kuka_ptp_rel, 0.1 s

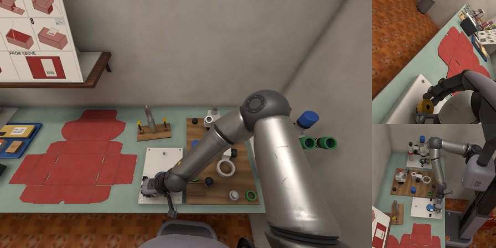R joints 103 0 45 123 -162 -24 84, 248 140 48, 1 -1 -100, 1 100 -1, 19, tips 13 22 105, 20 53 106, 5 55 105, -9 34 56. Torso joints 820. Base. Camera 124 6 684, 59 5 -81, 8 -100 0

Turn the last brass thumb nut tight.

PTP_REL {A1 -5.48, A2 1.93, A3 3.39, A4 1.92, A5 0.91, A6 -12.38, A7 4.06}
GRIP(1.4)
SET_thumb({thumb_x 0.9, thumb_y 5.3, thumb_z -1.6})
SET_index({index_x -0.7, index_y -2.9, index_z -0.7})
SET_middle({middle_x 0.0, middle_y -2.5, middle_z -0.6})
SET_ring({ring_x 0.0, ring_y 0.0, ring_z -1.0})
